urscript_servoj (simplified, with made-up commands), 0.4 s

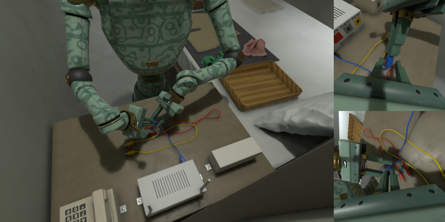R joints 39 15 -33 84 115 -122 28, 431 -47 107, -31 60 -74, 71 -37 -60, 7. L joints 36 28 -63 111 53 -62 22, 416 -20 85, 33 -63 -71, -88 -47 1, 33. Torso joints 355. Base. Camera 799 -56 702, -57 12 -82, 17 98 2
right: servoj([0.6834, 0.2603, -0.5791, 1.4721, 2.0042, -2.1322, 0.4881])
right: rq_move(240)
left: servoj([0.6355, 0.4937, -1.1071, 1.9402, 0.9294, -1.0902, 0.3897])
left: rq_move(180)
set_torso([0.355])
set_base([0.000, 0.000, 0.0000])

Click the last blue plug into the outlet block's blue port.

right: servoj([0.7119, 0.3011, -0.6407, 1.4754, 2.0220, -2.0588, 0.9238])
right: rq_move(255)
left: servoj([0.5101, 0.5528, -1.0779, 1.8943, 0.7981, -0.6256, 0.1387])
set_base([0.000, 0.000, 0.0001])
